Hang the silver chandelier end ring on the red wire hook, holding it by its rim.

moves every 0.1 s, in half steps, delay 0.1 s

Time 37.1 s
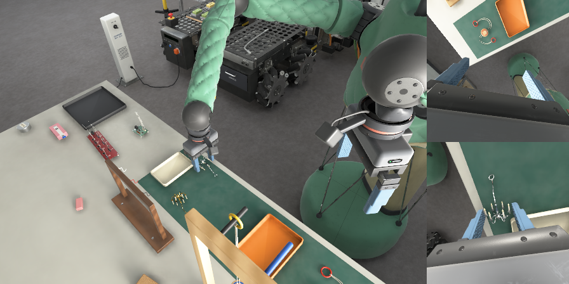C546 R478701418500600500429500430069e512607534 L555615332500600500492500600110e675585299

hold
hold
hold
hold
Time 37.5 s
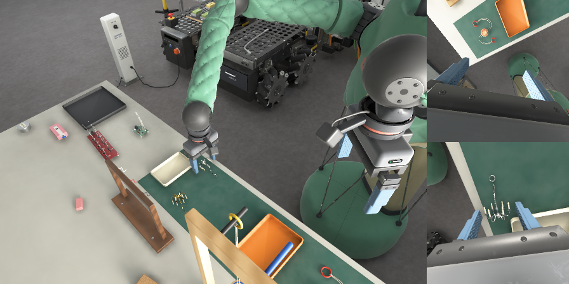C546 R478701418500600500429500430069e512607534 L555615332500600500492500600110e675585299

hold
R504494502
hold
R501496502
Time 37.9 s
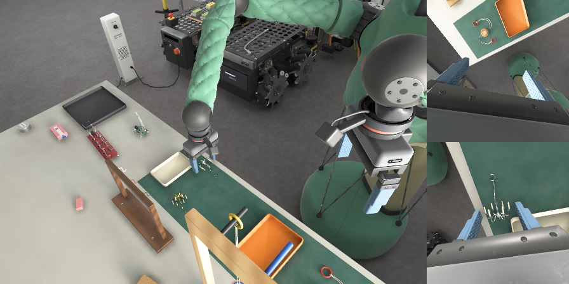C546 R478700418500600500429500430069e512607534 L555615332500600500492500600110e675585299

hold
hold
R514474491
R526454478500500500483
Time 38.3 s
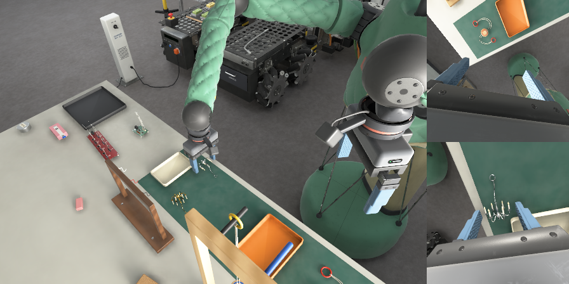C546 R480697416500600500429500430069e512606534 L555615332500600500492500600110e675585299

R537460467
R542482460500500500460e506494456
R538502464500500500467
R526514476
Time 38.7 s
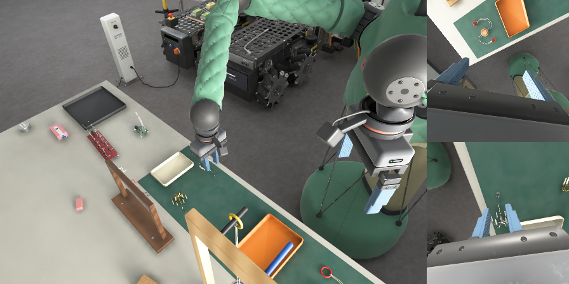C546 R487695409500600500429500430019e513602528 L555615332500600500492500600110e675585299

R515512490
hold
hold
hold
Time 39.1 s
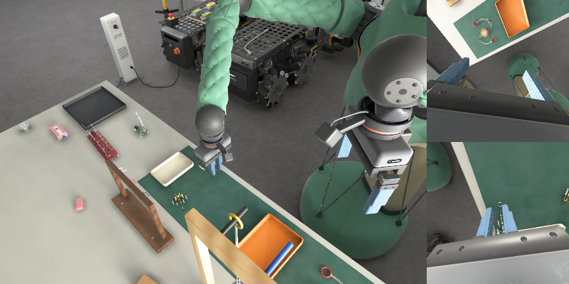C546 R488696408500600500429500430019e513603526 L555615332500600500492500600110e675585299

R503496500498498501497
R502502499500496500497
R499506498500492500500
R499508498500490500500
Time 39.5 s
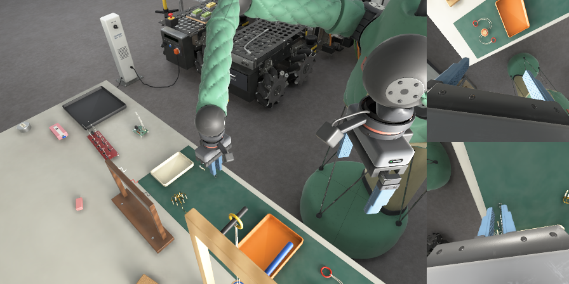C546 R488698407500600500432500427016e513604526 L555615332500600500492500600110e675585299

R500506500500490500500
R500508500500492500500
R500508500498494501500
R500508500
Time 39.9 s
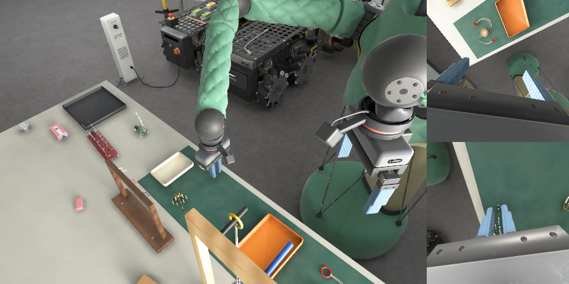C546 R488700406500600500436500423016e513606525 L555615332500600500492500600110e675585299

R501508502
R503508500
R503508503
R503506503
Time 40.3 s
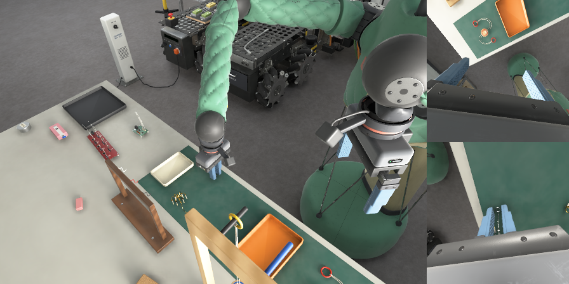C546 R488702406500600500436500423016e512607525 L555615332500600500492500600110e675585299

R501506502
R501506502
R501496502
hold
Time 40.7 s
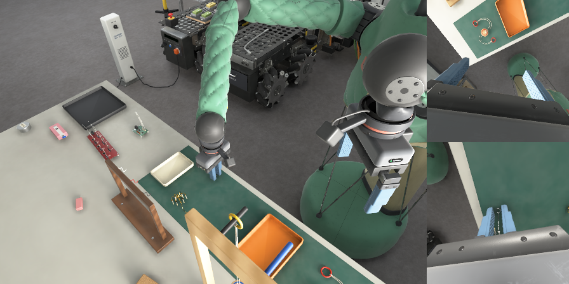C546 R488702406500600500436500423016e512608525 L555615332500600500492500600110e675585299

hold
hold
R503496503
hold
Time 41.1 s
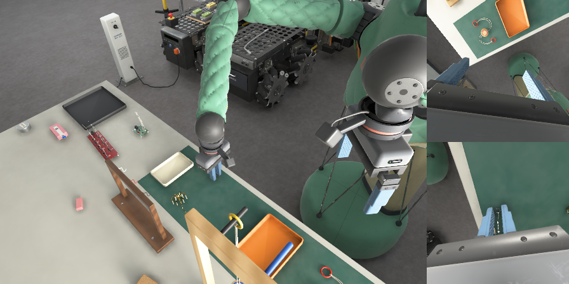C546 R488702406500600500436500423016e512608525 L555615332500600500492500600110e675585299

hold
R501498502
R501498502500500500497
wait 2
R501498502500500500497
